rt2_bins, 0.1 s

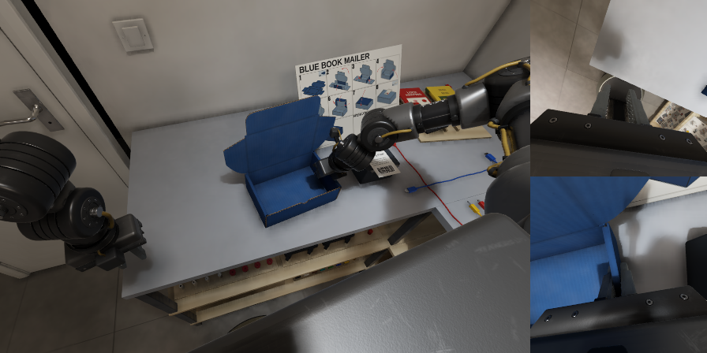R 511 -387 38, 45 2 -89, 3 -100 -1, 9. L 380 169 162, 3 0 -100, 11 -99 1, 30. Base. Camera 119 -29 670, 56 -22 -80, -37 -93 0

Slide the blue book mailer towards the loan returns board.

0 127 125 128 128 128 128 186 128 128 128 128 128 128 186 128 128 128
